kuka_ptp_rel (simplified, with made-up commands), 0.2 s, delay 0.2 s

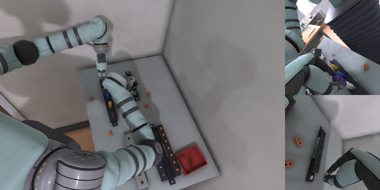R joints 40 31 -41 106 41 -113 71, 523 -177 68, 6 -41 -91, 99 14 0, 0, tips 12 31 105, 13 48 105, 6 36 61. L joints 74 11 -41 52 133 -129 -48, 491 -22 131, 0 0 -100, 81 59 0, 5, tips 13 -26 105, 14 -50 106, 6 -38 53. Torso joints 238. Base. Camera 40 -359 865, 51 15 -85, 41 -91 9

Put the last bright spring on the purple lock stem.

R: PTP_REL {A1 -2.87, A2 2.46, A3 -2.79, A4 9.11, A5 0.32, A6 -0.73, A7 -1.80}
L: PTP_REL {A1 0.10, A2 0.01, A3 0.01, A4 -0.09, A5 0.09, A6 -0.06, A7 0.01}
L: GRIP(0.0)
